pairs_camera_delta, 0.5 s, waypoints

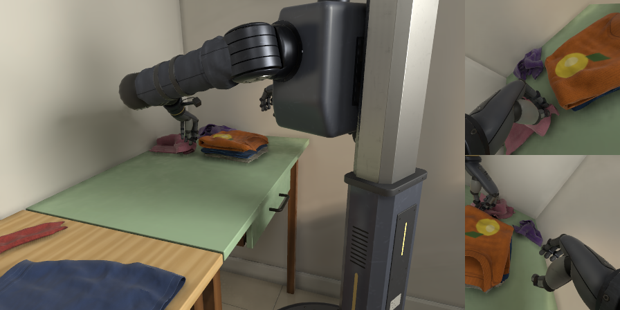R 146 -174 1315, -13 86 49, -64 -45 62, 45, tips 15 17 124, 21 77 125, 4 77 125, -13 77 122, -28 79 109. L -158 -54 1303, 4 95 31, -40 30 -87, 1, tips 15 -38 125, 21 -54 126, 4 -55 126, -13 -47 122, -28 -49 110. Base. Camera 1201, -4 -95 -31

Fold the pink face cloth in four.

R: position x=+0 y=+0 z=+0 grip=+1 thumb thumb_x=+0 thumb_y=-1 thumb_z=+0 index index_x=+0 index_y=+0 index_z=+0 middle middle_x=+0 middle_y=+1 middle_z=+0 ring ring_x=+0 ring_y=+0 ring_z=+0 little little_x=+0 little_y=+0 little_z=+0 | L: position x=-21 y=-17 z=-30 rotation rx=-0.1 ry=+0.0 rz=-0.1 grip=-1 thumb thumb_x=+7 thumb_y=-45 thumb_z=-27 index index_x=-2 index_y=+27 index_z=-14 middle middle_x=+1 middle_y=+13 middle_z=-6 ring ring_x=+0 ring_y=+0 ring_z=+0 little little_x=+0 little_y=-1 little_z=+0
